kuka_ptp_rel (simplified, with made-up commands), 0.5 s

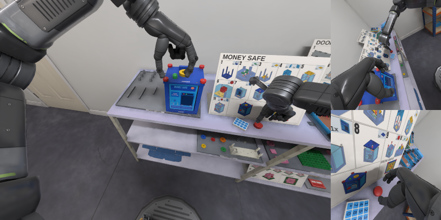R joints 119 49 -119 100 66 -87 112, 555 -351 56, 0 0 -100, 49 -87 0, 47, tips 15 16 124, 24 78 126, 6 78 125, -10 40 66, -21 39 59. L joints 125 37 -81 95 120 -74 -9, 453 54 308, 1 -2 -100, -28 96 -3, 56, tips 15 -11 124, 24 -82 125, 6 -82 125, -10 -40 66, -21 -39 59. Torso joints 187. Base. Head 12 38. Camera 156 16 469, 67 16 -73, 20 -98 -3

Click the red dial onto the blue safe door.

R: PTP_REL {A1 -2.74, A2 0.03, A3 -0.42, A4 0.34, A5 -2.30, A6 1.75, A7 2.30}
L: PTP_REL {A1 -0.02, A2 -0.05, A3 -0.01, A4 -0.08, A5 0.00, A6 -0.01, A7 -0.04}
